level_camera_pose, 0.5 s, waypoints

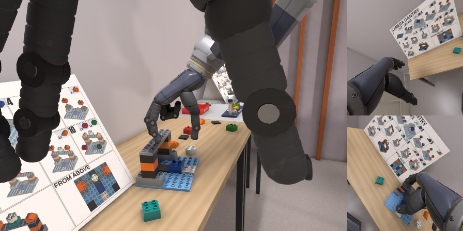R -5 163 456, 1 100 1, -100 1 4, 63, tips 15 7 125, 24 84 126, 6 86 126, -10 40 66, -21 39 59. L -19 37 89, 0 100 0, 98 0 -21, 96, tips 15 12 123, 21 -106 124, 4 -106 125, -13 -107 122, -28 -104 102. Base. Camera 296, -1 26 97, 100 5 0
R499541364501600501400501504063t500500500i500500500m500500500r500500500l500500500 L495509272500600500598500479096t500500500i500500500m500500500r500500500l500500500 B500500500

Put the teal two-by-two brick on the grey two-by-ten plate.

R487551345500600500403500476050t500507499i500497500m500493500r500501499
